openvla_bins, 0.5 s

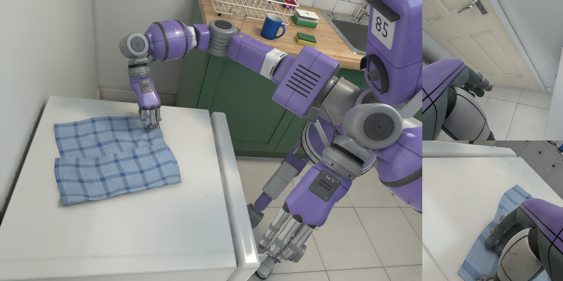R -196 -68 910, -22 68 70, 51 69 -51, 38, tips 15 20 124, 24 73 125, 6 73 125, -10 40 66. L 129 148 524, -23 67 71, 59 -48 64, 96, tips 15 12 123, 21 -106 124, 4 -106 125, -13 -107 122. Camera 1510, 23 -67 -71

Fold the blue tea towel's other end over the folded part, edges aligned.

130 131 127 128 128 128 22 129 147 123 127 119 126 128 120 126 128 127 126 128 128 128 128 128 128 255 128 128 128 128 128 128 128 128 128 128 128 128
